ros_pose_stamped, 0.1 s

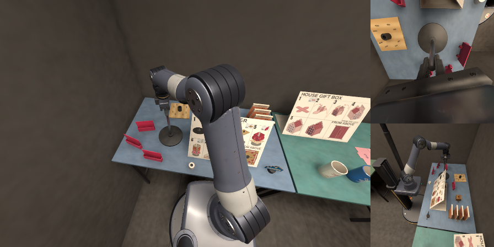R 464 347 249, 1 -1 -100, -95 -31 -1, 15. Base. Head 10 53. Camera 15 168 772, 59 10 -80, 17 -99 0
pose: {position: {x: 0.4643, y: 0.3470, z: 0.2495}, orientation: {x: 0.808, y: -0.589, z: 0.007, w: 0.001}}
gripper: {position: 0.0152}
base: {forward: 0.0000, left: 0.0000, turn_left: 0.000}
head: {pan: 0.167, tilt: 0.922}

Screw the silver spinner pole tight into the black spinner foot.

pose: {position: {x: 0.4644, y: 0.3467, z: 0.2496}, orientation: {x: 0.645, y: -0.764, z: 0.004, w: -0.005}}
gripper: {position: 0.0003}
base: {forward: -0.0001, left: 0.0001, turn_left: 0.000}
